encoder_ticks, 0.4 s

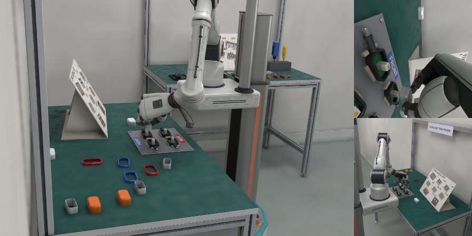R joints -61 40 114 -85 84 65, 418 220 872, -3 -78 -62, 100 -4 0, 12, tips 22 42 177, 22 88 178, 10 64 89, -15 61 80, -31 59 72. Torso joints 568. Base. Camera 858 1889 1459, -31 -90 -31, -95 31 4
1359,2501,3347,1086,3007,2789,12,22,42,177,22,88,178,10,64,89,-15,61,80,-31,59,72,568,0,0,2048

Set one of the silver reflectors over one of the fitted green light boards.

1362,2532,3329,1091,2999,2788,0,23,50,174,23,81,176,9,63,89,-15,61,79,-30,59,73,568,0,0,2048
